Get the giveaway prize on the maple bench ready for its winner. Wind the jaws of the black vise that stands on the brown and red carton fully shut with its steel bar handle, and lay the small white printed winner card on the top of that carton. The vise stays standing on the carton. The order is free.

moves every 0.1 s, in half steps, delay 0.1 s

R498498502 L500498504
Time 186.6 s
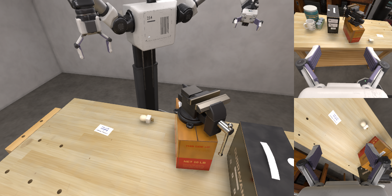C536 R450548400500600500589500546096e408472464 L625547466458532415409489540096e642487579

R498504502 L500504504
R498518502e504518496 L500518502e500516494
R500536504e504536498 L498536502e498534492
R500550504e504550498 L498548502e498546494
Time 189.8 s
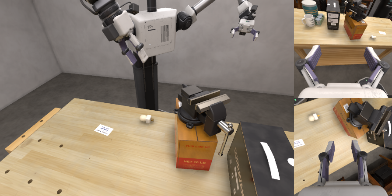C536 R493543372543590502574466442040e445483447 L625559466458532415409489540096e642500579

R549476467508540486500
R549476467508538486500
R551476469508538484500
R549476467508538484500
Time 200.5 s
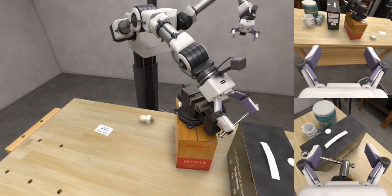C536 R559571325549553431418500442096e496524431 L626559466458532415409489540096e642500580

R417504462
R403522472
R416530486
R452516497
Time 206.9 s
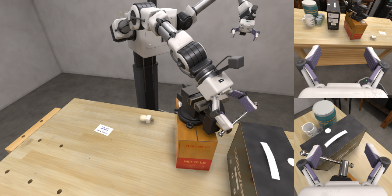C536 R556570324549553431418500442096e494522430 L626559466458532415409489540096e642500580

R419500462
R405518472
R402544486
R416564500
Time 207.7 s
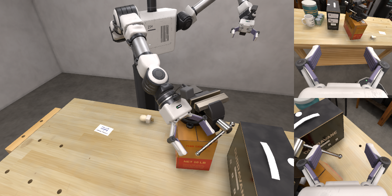C536 R531587320549553431418500442096e480522424 L625559466458532415409489540096e642500580

R518562520
R534548487
R527524463
R493484460
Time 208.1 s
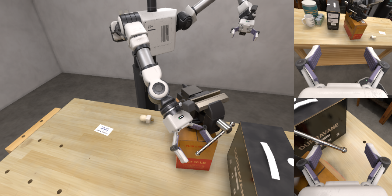C536 R535598320549553431418500442096e483529423 L625559466458532415409489540096e642500579

R463450471
R464452487
R480478498
hold
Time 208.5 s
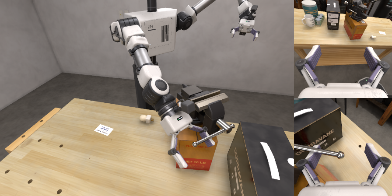C536 R531592315549553431418500442096e481533422 L625559466458532415409489540096e642500580

hold
hold
hold
hold
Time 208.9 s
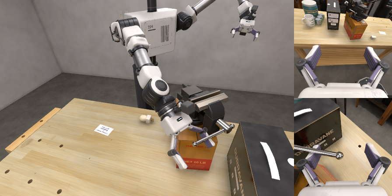C536 R532592314549553431418500442096e481533422 L626559466458532415409489540096e642500579

R496494508
hold
R498496506
hold
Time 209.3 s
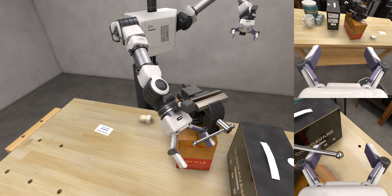C536 R532592315549553431418500442096e481532422 L625559466458532415409489540096e642500580

hold
R496456506
R498414508
R520386518
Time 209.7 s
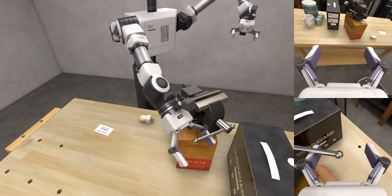C536 R532587315549553431419500442096e481531422 L625559466458532415409489540096e642500580

R547398533
R577420543
R593448548
R589480544
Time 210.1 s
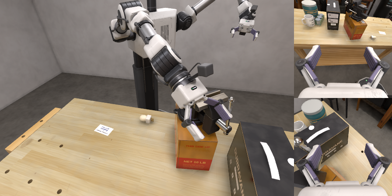C536 R543569320549553431418500442096e485519427 L625559466458532415409489540096e642500580

R573502537
R561514533
R551514527
R512504504
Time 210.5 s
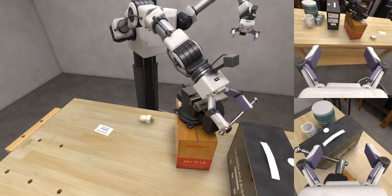C536 R558570327549553431418500443095e494518432 L625559466458532415409489540096e642500579

R468496479
R435488459
R425492457
R409512466
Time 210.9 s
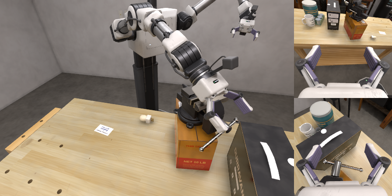C536 R551569321549553431418500442096e491522429 L625559466458532415409489540096e642500579

R404530478
R430524491
R466510499
hold
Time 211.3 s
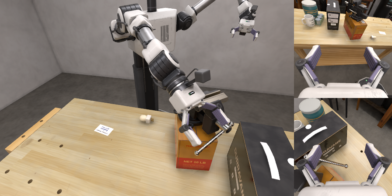C536 R538573317549553431418500442096e484522426 L625559466458532415409489540096e642500580

R498500506
hold
hold
R474526498
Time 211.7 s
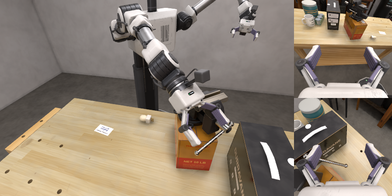C536 R538573317549553431418500442096e483521426 L625559466458532415409489540096e642500579

R454550497500498500500
R448572511
R459570531
R475572544
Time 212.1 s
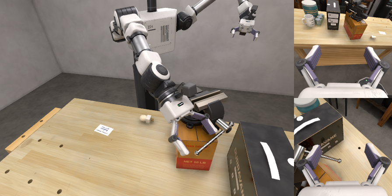C536 R531583317550553431419500442096e480524424 L625559466458532415409489540096e642500579

R501566542
R524562526
R540550493
R535528465
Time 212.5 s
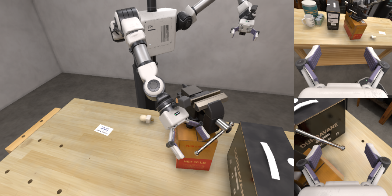C536 R534597322550553431419500442096e482528423 L625559466458532415409489540096e642500579

R497482458
R463432467
R462392487
R488380504
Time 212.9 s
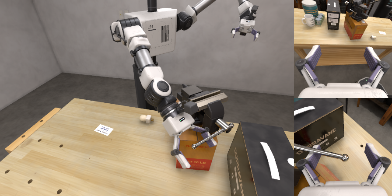C536 R533591315550553432419500441096e482533422 L626559466458532415409489540096e642500579

R530390521
R565406533
R589432544
R603458552
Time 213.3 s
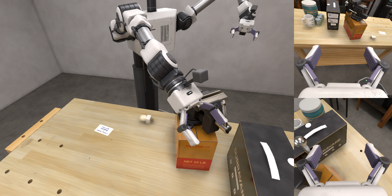C536 R540571319549553431419500442096e483521426 L625559466458532415409489540096e642500579

R605494554
R587512542
R514508508
R439492469
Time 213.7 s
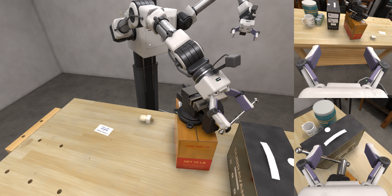C536 R559570327549553431419500442096e495519432 L626559466458532415409489540096e642500579

R391494446
R381516448
R395550468
R416572490
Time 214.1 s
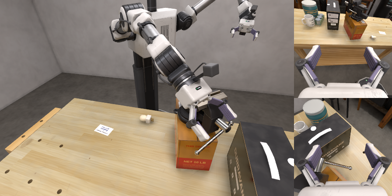C536 R538573317550553431419500441096e483522426 L625559466458532415409489540096e642500580

R440582517
R457578537
R477572544
R503568542
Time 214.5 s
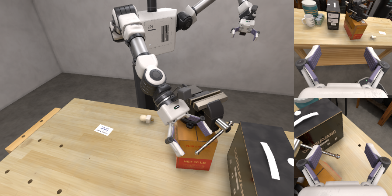C536 R529589321550553431419500442096e478522424 L625559466458532415409489540096e642500579

R526560522
R540548487
R531524463
R493476460
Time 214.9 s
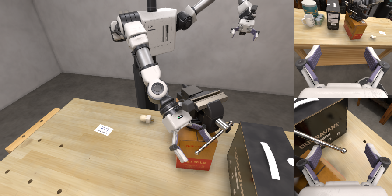C536 R536599320549554432419500441096e484532423 L626559466458532415409489540096e642500579

R463426471
R464388487498502498500
R494380504
R532388521
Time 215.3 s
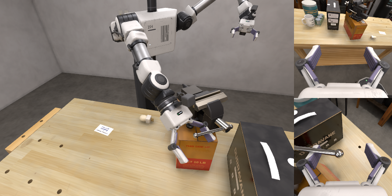C536 R532585316550553431419500441096e480529423 L625559466458532415409489540096e642500580

R567408535
R589436544
R603460552
R605496554
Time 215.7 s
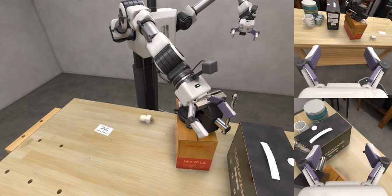C536 R548569323549553431419500442095e489517430 L625559466458532415409489540096e642500579

R581512540
R508506504
R433492467
R387498446
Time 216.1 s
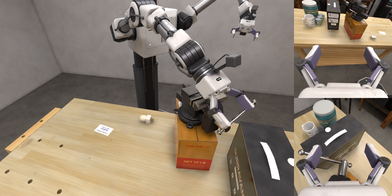C536 R556569326549553431418499442096e495518432 L626559466458532415409488540096e642500580

R381522450
R395554468
R420574492
R442582519
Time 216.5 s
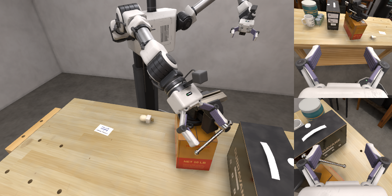C536 R535576317550553431419500442096e483521426 L625559466458532415409489540096e642500580

R461578539
R479570546
R505568540
R528558517
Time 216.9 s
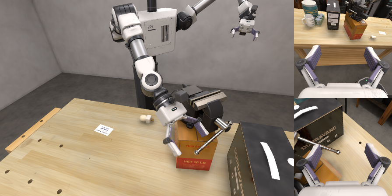C536 R529591323549553431419500442096e478521424 L625559466458532415409489540096e642500579

R544550483
R527516461
R487468458
R461416473
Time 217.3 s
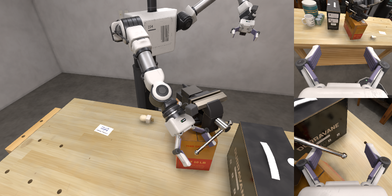C536 R536598319549554431419500442096e484532423 L626560466458532415409489540096e642500579

R468384489
R500384508
R538390523
R573412537
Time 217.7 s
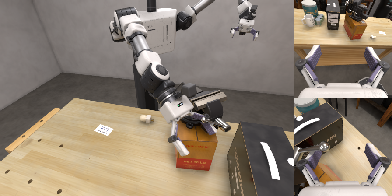C536 R534576318550553431419500441096e481521425 L625559466458532415409489540096e642500579

R595438548
R603470552
R605500554
R569514535
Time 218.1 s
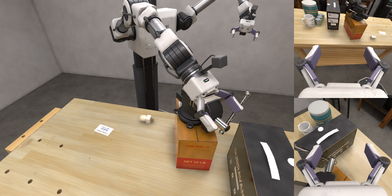C536 R554569326549553431418500442095e493517432 L625559466458532415409489540096e642500579

R492502496
R421490459
R385500444
R397512454
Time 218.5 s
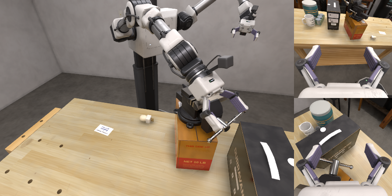C536 R550569323549553431418500442096e491518431 L626559466458532415409489540096e642500579

R442510477
hold
hold
R500498508
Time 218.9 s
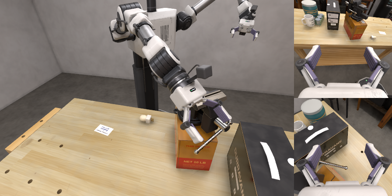C536 R540571318549553431419500442096e484520427 L625559466458532415409489540096e642500580

hold
hold
hold
hold
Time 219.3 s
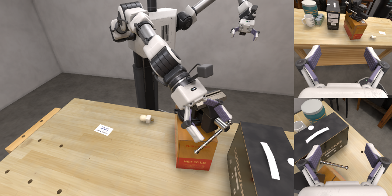C536 R540571318549553431419500442096e484520427 L625559466458532415409489540096e642500579

R496500504
R496500502
R496500502
hold
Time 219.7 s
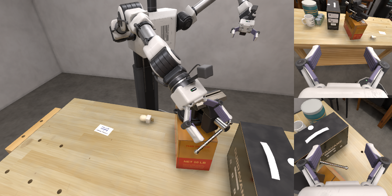C536 R540571318549553431419500442096e484520427 L625559466458532415409489540096e642500579

hold
R466536501
R438568501
R434586513
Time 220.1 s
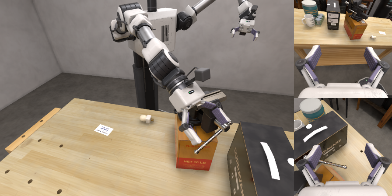C536 R535577318549553431419500442096e481522425 L626559466458532415409489540096e642500579

R451580531
R473574545
R501568542
R526558526
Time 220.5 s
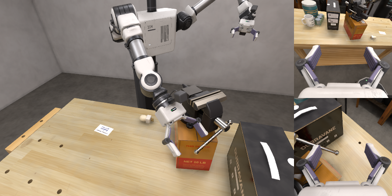C536 R529592323549553431419500442096e479522424 L625559466458532415409489540096e642500579

R542550491
R533526463
R493480458
R463428469
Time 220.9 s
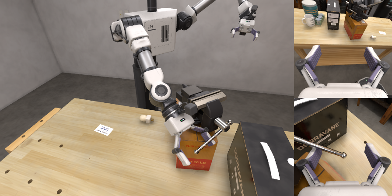C536 R535598318549554432419500441096e483533423 L626560466458532415409488540096e642500579

R464388487
R492380504
R532390521
R567408535
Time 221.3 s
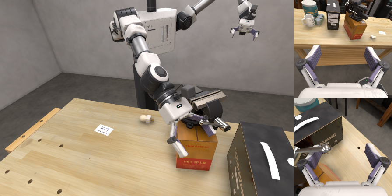C536 R532580317550553431419500441096e480524424 L625559466458532415409489540096e642500580

R591434546
R603462552
R607494554
R581512540
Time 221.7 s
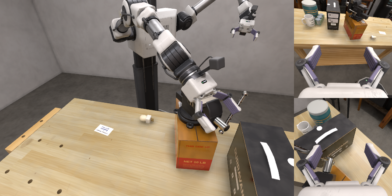C536 R553569326549553431418500442095e492516432 L625559466458532415409489540096e642500579

R508506504
R433490465
R387496446
R381520450
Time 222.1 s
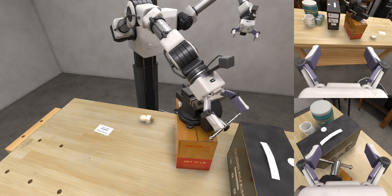C536 R551569324549553431418500442096e492518431 L626559466458532415409488540096e642500579

R395554468
R418576492
R442584519
R459576539
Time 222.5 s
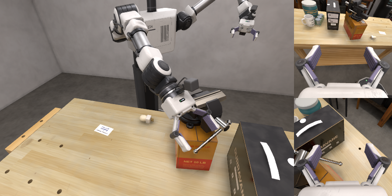C536 R531582318550553431419500442096e479521425 L625559466458532415409489540096e642500580

R481572546
R505566542
R530560517
R544550481
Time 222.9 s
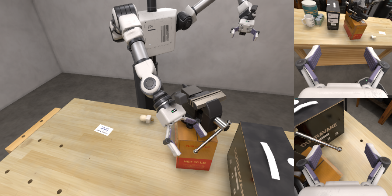C536 R530594325549553431419500442096e479521424 L625559466458532415409489540096e642500579

R525516460
R483462458
R460412475
R470382493
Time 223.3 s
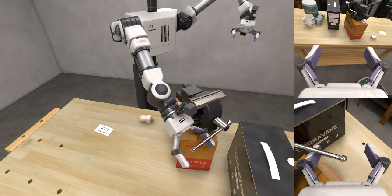C536 R532592317550553431419500441096e481529423 L626559466458532415409489540096e642500580

R506384510
R544396525
R575418539
R595442546
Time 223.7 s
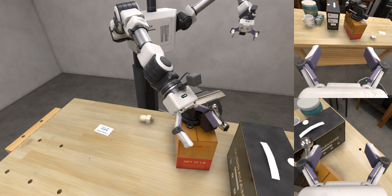C536 R538572320549553431419500442096e483517428 L625559466458532415409489540096e642500579

R603472552
R605504554
R561514531
R484502490
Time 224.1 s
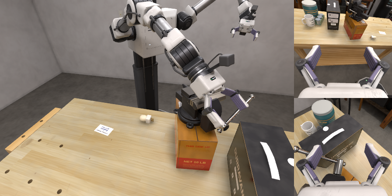C536 R558570329549553431418500442096e495517433 L626559466458532415409489540096e642500580

R413492456
R383500444
R385530456
R402560476
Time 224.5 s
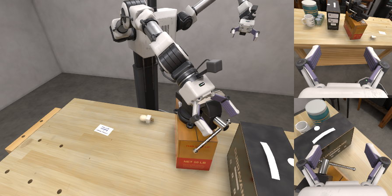C536 R543570320549553431419500442096e487518429 L625559466458532415409489540096e642500579

R426580501
R446582525
R463576543
R487570544
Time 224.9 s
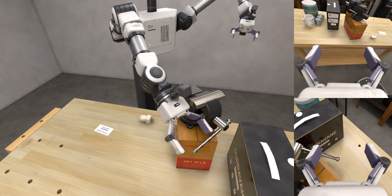C536 R530585320550553431419500442096e479521425 L625559466458532415409489540096e642500580

R513566536
R534556507
R544542475
R517508460
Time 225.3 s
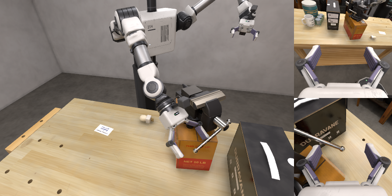C536 R533597324549553431419500442096e481524424 L625559466458532415409489540096e642500579

R479464462
R460418477
R470394493
R500390508
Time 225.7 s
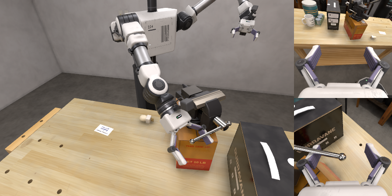C536 R531587317550553431419500441096e480526423 L625559466458532415409489540096e642500580

R532396519
R549418527
R547446527
R534470523
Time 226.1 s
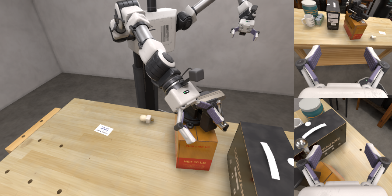C536 R538571321549553431419500442096e483516428 L625559466458532415409489540096e642500579

R520484516
R510492510
R504494508
R502496506
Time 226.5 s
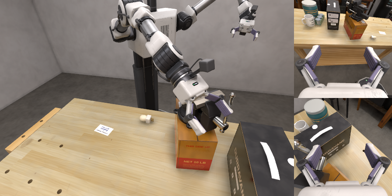C536 R542569322549553431419500442096e485515429 L625559466458532415409489540096e642500580

hold
hold
hold
R480484508
R460470511502504498500
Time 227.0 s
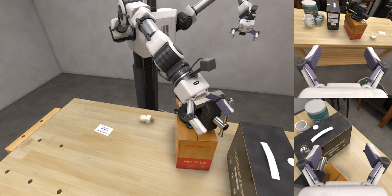C536 R542569322549553431419500442096e485515429 L625559466458532415409489540096e642500579

R446468515506514490500
R442486517510524484500
R442500521512532480500
R440506521514534480472
